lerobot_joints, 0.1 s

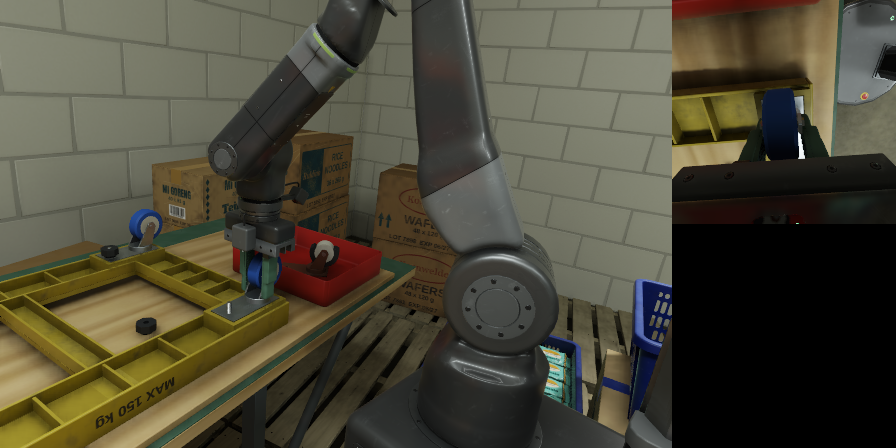R joints -23 28 110 0 42 102, 421 83 84, 0 0 -100, -98 -20 0, 34. Torso joints 464. Base. Camera -125 479 413, 66 -69 -30, -70 -71 8
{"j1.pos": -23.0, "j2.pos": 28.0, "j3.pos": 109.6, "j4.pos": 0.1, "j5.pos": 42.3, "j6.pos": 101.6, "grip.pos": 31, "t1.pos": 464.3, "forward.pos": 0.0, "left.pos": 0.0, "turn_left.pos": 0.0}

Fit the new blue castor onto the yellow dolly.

{"j1.pos": -23.1, "j2.pos": 28.2, "j3.pos": 109.7, "j4.pos": 0.1, "j5.pos": 42.0, "j6.pos": 101.7, "grip.pos": 50, "t1.pos": 464.1, "forward.pos": -0.1, "left.pos": 0.1, "turn_left.pos": 0.0}
